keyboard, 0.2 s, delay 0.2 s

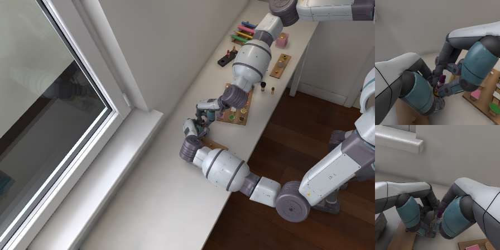R -96 1221 748, -23 94 -24, -75 -1 66, 0, tips 22 44 152, 24 72 154, 9 56 78. L -100 1256 744, 49 75 44, 67 -1 -75, 9, tips 21 -37 153, 24 -79 155, 9 -55 79. Base. Camera 1275, -12 85 52, 99 14 0

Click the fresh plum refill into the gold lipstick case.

R> a1 r5 s1 thumb 0 0 1 index 0 1 1 L> x9
